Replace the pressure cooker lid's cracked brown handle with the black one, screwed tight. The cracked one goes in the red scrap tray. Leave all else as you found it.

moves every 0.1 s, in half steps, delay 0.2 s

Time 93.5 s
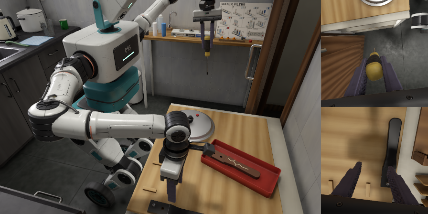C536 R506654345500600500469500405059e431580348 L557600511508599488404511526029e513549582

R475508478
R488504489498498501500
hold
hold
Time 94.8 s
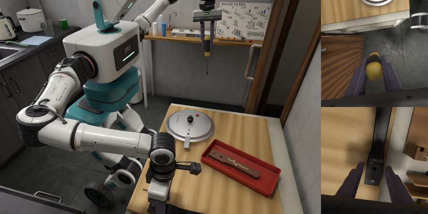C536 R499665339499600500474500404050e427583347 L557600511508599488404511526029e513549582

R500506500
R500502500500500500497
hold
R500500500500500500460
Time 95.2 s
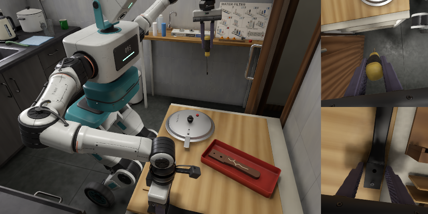C536 R499667339499600500473500404050e427584347 L557600511508599488404511526029e513549582

R500500500500500500460
R500500500500500500490
R500500500500500500490
R500500500500500500490
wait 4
R500492500
R500478500
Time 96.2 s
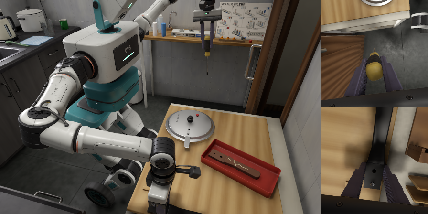C536 R500667339499600500474500404039e427584347 L557600511508599488404511526029e513549582

R501458502500502500500
R502442508500506500500
R510444526500516500500
R517458549500528500500
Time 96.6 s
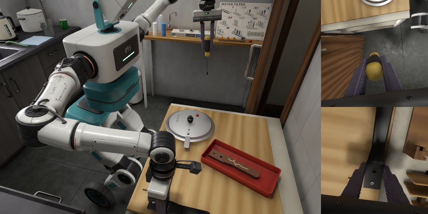C536 R500659340499600500472500404039e426582347 L557600511508599488404511526029e513549582

R525476570500542500500
R533488584500552500500
R536494592500556500500e542486508
R534498592500558500500e547486511
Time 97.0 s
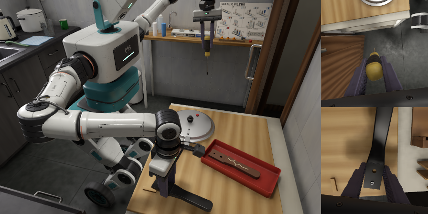C536 R505652354499600500445499417039e431579348 L557600511508599488404511526029e513549582

R534500592502558499500e548488513
R534500592502558499500e551488516
R534500592500558500500e556486521
R533500590499558498500
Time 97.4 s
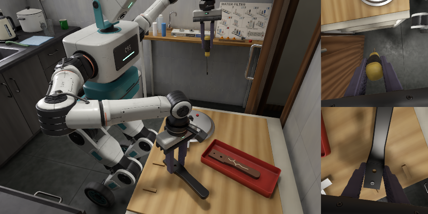C536 R512652374499600500415499447039e442576351 L557600511508599488404511526029e513549582

R533500588499558498500
R531502583500556500500
R529504577502556499500
R526504567502552499500
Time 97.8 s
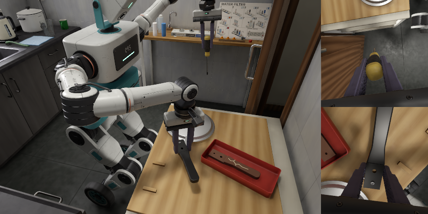C536 R520653393499600500401499488039e455574357 L557600511508599488404511526029e513549582

R519504551500540500500
R512502532499526498500
R507500515499514498500
hold
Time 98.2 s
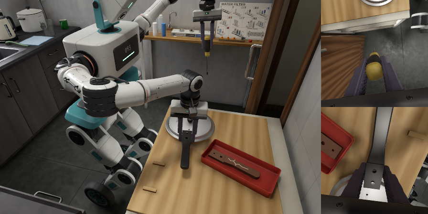C536 R524653404499600500401499516039e462573362 L557600511508599488404511526029e513549582

R500500500
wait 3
R503500510
R505500524
R508502541
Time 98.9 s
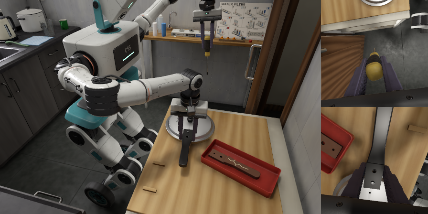C536 R524654406500600500402500520039e464573363 L557600511508599488404511526029e513549582

R512504553e534494530
R511506549e531496528
R507508538e523500520
R504512522e514504512
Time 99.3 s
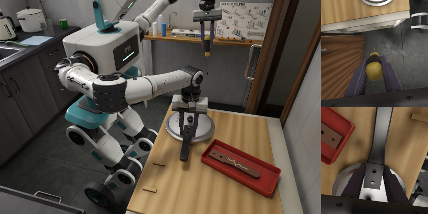C536 R526654415500600500402500520039e470573368 L557600511508599488404511526029e513549582

R503514510
R501514502
R500512500
R500512500
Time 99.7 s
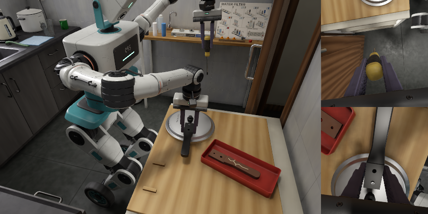C536 R527657419500600500402500520039e472574370 L557600511508599488404511526029e513549582

R500512500
R500510500
R500506500
hold
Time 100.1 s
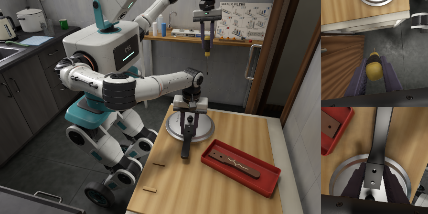C536 R527659419500600500402500520039e473575370 L557600511508599488404511526029e513549582

hold
R500502500500500500510
R500502500500500500507
hold
hold
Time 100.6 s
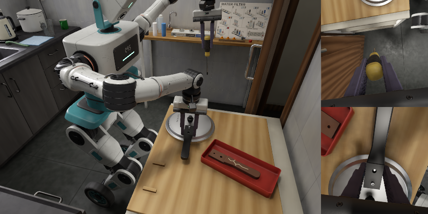C536 R527660419500600501402500520039e473575370 L557600511508599488404511526029e513549582

R500498500
R500492500
R500486500500498500500
R501478502500486500500
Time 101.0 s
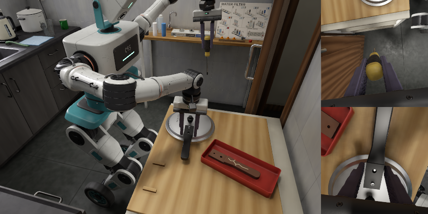C536 R527660419500600500402500520046e473575370 L557600511508599488404511526029e513549582

R500474508500472500500
R502480514500448500500
R503488518500426500492
R504494520500416500500
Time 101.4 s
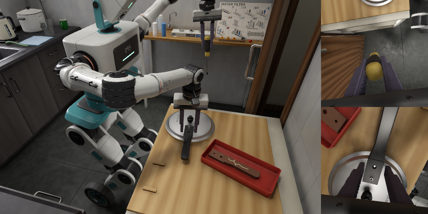C536 R527655421500600500400500498046e473574371 L557600511508599488404511526029e513549582

R506498519500412500478
R506502519500412500500
R503502518500416500494
R502502512500436500500
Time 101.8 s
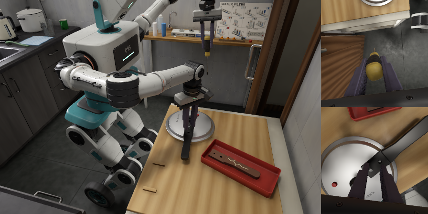C536 R528655425500600500422500438024e476575373 L557600511508599488404511526029e513549582

R502500508500458500500e504496505
R501500504500480500500
hold
R499500498500500500500
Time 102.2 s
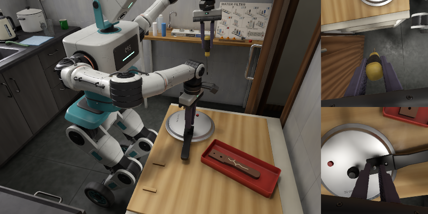C536 R529655427500600500448500415019e477575374 L557600511508599488404511526029e513549582

hold
R500500500
hold
R500502500500500500497
R500506500
R500510500
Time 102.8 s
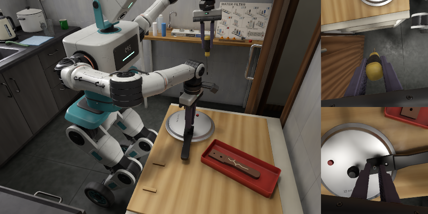C536 R529655427500600500448500415019e477575374 L557600511508599488404511526029e513549582

R500512500499500498496
R500512500
R498508501
hold
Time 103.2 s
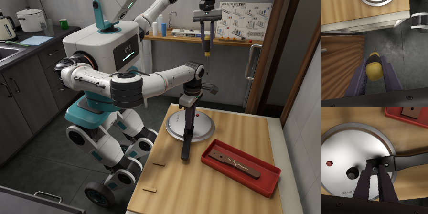C536 R529657427500600500448500415015e477576374 L557600511508599488404511526029e513549582

R500500500
R500500500502500499491
R500500500
hold
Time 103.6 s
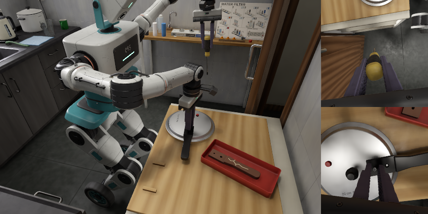C536 R529658427500600500448500415008e477577374 L557600511508599488404511526029e513549582

hold
R500500500500506500500
R500500500500542500500
R500500500500580500500
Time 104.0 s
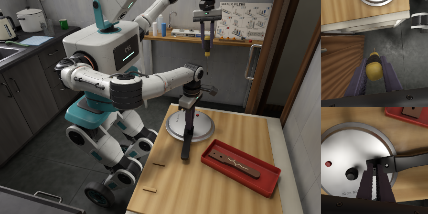C536 R529658427501600500448501415008e477577374 L557600511508599488404511526029e513549582

R500500500500596500500
R500500500500598500500
R500500500500598500500
R500500500500600500500e502486506
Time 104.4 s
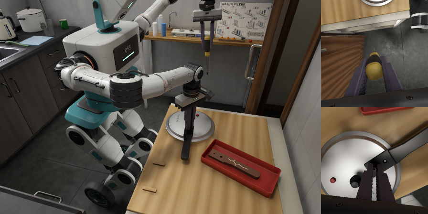C536 R529658427501600500410501457008e477576374 L557600511508599488404511526029e513549582

R500500500500600500500
R500500500500592500500
R500500500500558500500
hold
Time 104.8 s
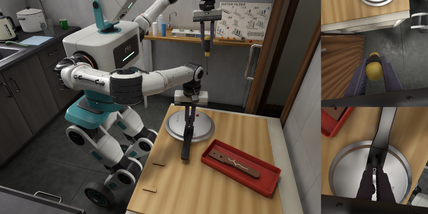C536 R529658427500600500404501530008e477574375 L557600511508599488404511526029e513549582

hold
R500500500500500500500
hold
R500500500500500500507
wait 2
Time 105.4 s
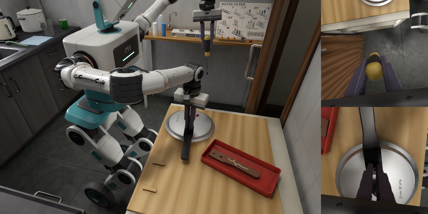C536 R529658427500600500411500546008e477573375 L557600511508599488404511526029e513549582

hold
hold
hold
R500500500500492500500
R500500500500454500500
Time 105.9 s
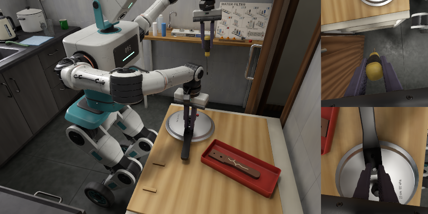C536 R529658427500600500411500546015e477573375 L557600511508599488404511526029e513549582

R500500500500412500500
R500500500500394500500
R500500500500390500500
R500500500500390500500
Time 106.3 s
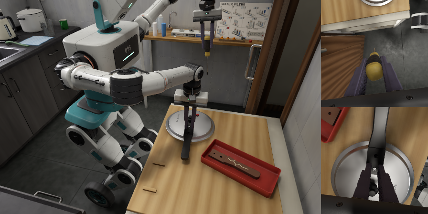C536 R529658427500600500401501513015e477574375 L557600511508599488404511526029e513549582

R500500500500390500500e499504498
R500500500500390500500
R500500500500390500500
R500500500500390500500
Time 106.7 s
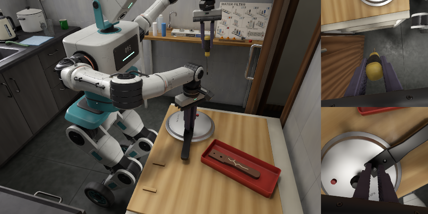C536 R529658427500600500430500429015e477577374 L557600511508599488404511526029e513549582

R500500500500390500500
R500500500500390500500
R499500498500390500500
R499500498500390500500e500500500
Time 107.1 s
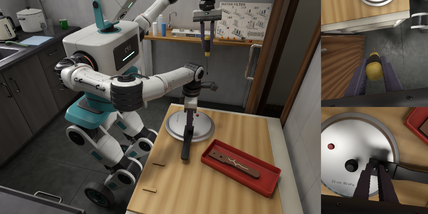C536 R529658427500600500505500400015e477579374 L557600511508599488404511526029e513549582

R500500500500390500500
R501500502500390500500
R500500500500390500500
R500500500500390500500
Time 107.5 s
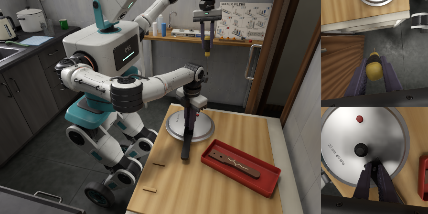C536 R529658427500600500577500436015e477580373 L557600511508599488404511526029e513549582

R500500500500390500500
R500500500500390500500
R500500500500390500500e500502500
R500500500500388500500
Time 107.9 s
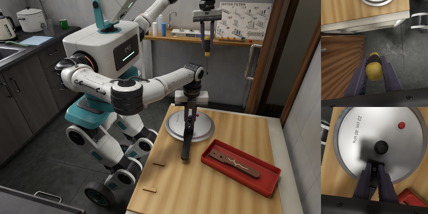C536 R529658427500600500599500514015e477582373 L557600511508599488404511526029e513549582

R500500500500388500500
R500500500500390500500
R500500500498390501500
R500500500498390501500e503500503
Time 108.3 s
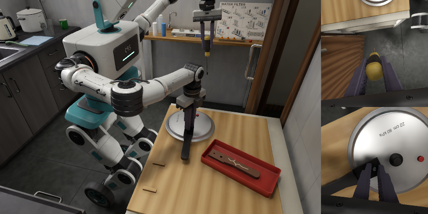C536 R529658427500600500556500583015e477582373 L557600511508599488404511526029e513549582

R500500500500390500500
R500500500500390500500
R498500501500398500500
R500500500500436500500
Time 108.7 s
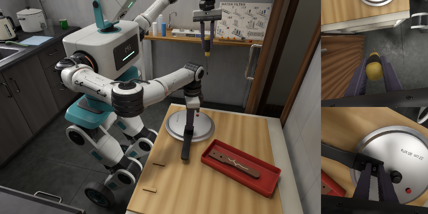C536 R529658427500600500478500597015e477583373 L557600511508599488404511526029e513549582

R500500500500476500500
R500500500
R500500500500500500491
R500500500
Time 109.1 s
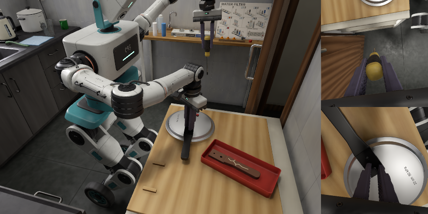C536 R529658427500600500442500581015e477584373 L557600511508599488404511526029e513549582

hold
hold
R500500500500508500500
R500500500500546500500
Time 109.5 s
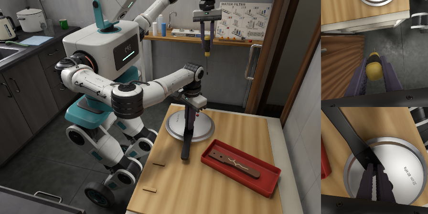C536 R529658427500600500442500581008e477584373 L557600511508599488404511526029e513549582

R500500500500588500500e501488502
R500500500500606500500
R500500500500610500500
R500500500500610500500
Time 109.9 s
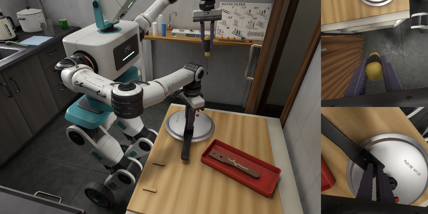C536 R529658427500600500482500598008e477582373 L557600511508599488404511526029e513549582

R500500500500610500500
R500500500500610500500
R500500500500610500500
R500500500500610500500
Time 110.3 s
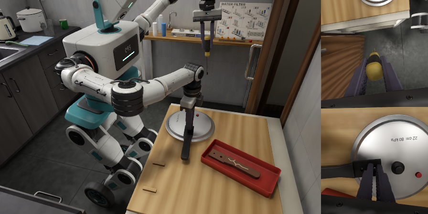C536 R529658427500600500560500580008e477582373 L557600511508599488404511526029e513549582

R500500500500612500500e501490502
R500500500500612500500
R500500500500610500500
R500500500500610500500
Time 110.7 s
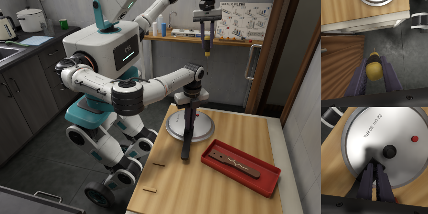C536 R529658427500600500600500509008e477580374 L557600511508599488404511526029e513549582

R500500500500610500500
R500500500499610498500
R500500500499610498500
R500500500500610500500e501490502
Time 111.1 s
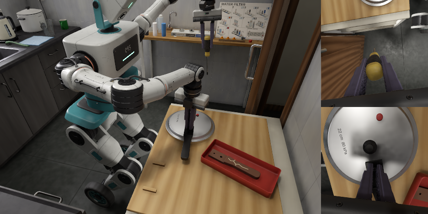C536 R529658427499600500574501433008e477580373 L557600511508599488404511526029e513549582

R500500500500610500500
R500500500500610500500
R500500500500610500500
R500500500500610500500
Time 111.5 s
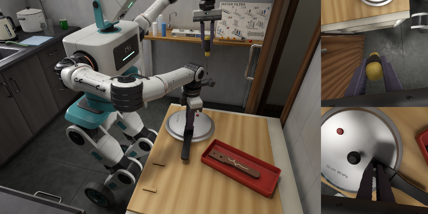C536 R529658427500600500501500400008e477578374 L557600511508599488404511526029e513549582

R500500500500610500500e501488504
R500500500500610500500
R500500500500610500500
R500498500500610500500
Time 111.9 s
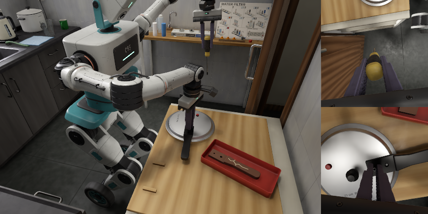C536 R529658427500600500427500432008e477576374 L557600511508599488404511526029e513549582

R500498500498610501500
R500496500498610501500
R500496500500602500500e499484502
R500494500500564500500
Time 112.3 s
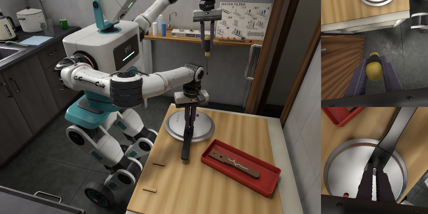C536 R529658427500600500400500507008e477575375 L557600511508599488404511526029e513549582

R500494500500524500500
hold
hold
R500496500500498500507
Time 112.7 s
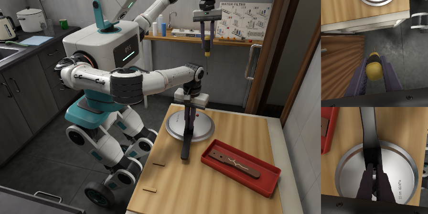C536 R529658427500600500411500545008e477573375 L557600511508599488404511526029e513549582

hold
hold
hold
R500500500500494500500
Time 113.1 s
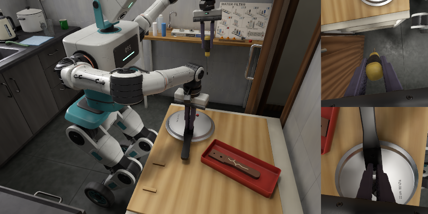C536 R529657427500600500411500545015e477573375 L557600511508599488404511526029e513549582

R500502500500454500500
R498502501500412500500
R498502499500394500500
R500500500500392500500
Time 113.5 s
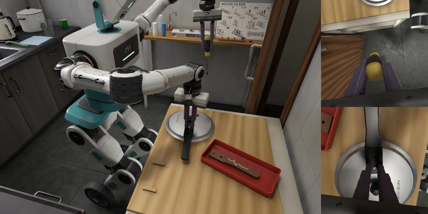C536 R529657427500600500405500531015e477574375 L557600511508599488404511526029e513549582

R500500500500390500500
R500500500500390500500
R500502500500390500500
R500502500500390500500e500502500
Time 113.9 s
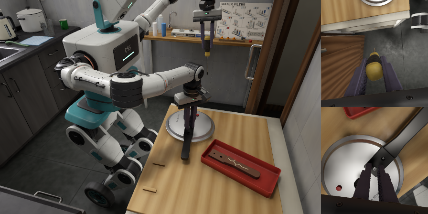C536 R529657427500600500417500444015e477577374 L557600511508599488404511526029e513549582

R500500500500390500500
R500498500500390500500
R500500500500390500500
R500500500500390500500
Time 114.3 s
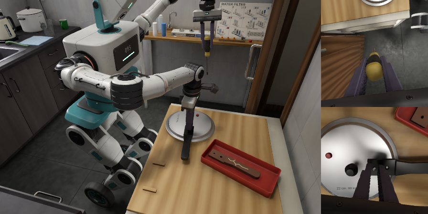C536 R529657427500600500485500401015e477578374 L557600511508599488404511526029e513549582

R500502500500390500500
R500502500500390500500
R500500500500390500500e500500500
R500500500500390500500
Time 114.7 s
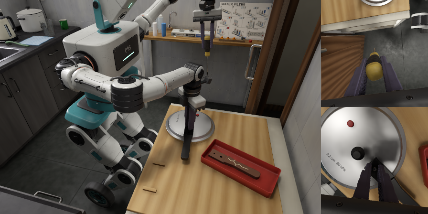C536 R529657427500600500554500416015e477580374 L557600511508599488404511526029e513549582

R500500500501390502500
R500500500501390502500
R500500500500390500500
R500500500500390500500
